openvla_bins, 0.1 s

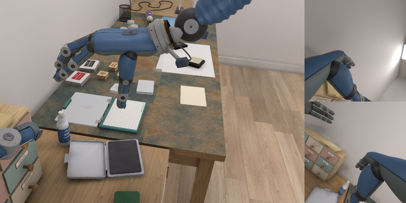R -166 -39 783, -50 71 50, -87 -43 -25, 154, tips 27 -18 196, 37 166 199, 7 168 200, -22 169 194. L -252 7 373, 24 -56 79, 91 42 2, 154, tips 26 17 196, 37 -167 199, 7 -168 200, -22 -169 194. Camera 629, 7 -83 -55

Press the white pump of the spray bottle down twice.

142 127 123 128 128 128 255 128 128 128 128 128 128 128 128 128 128 128 128 128 128 128 128 128 128 255 128 128 128 128 128 128 128 128 128 128 128 128
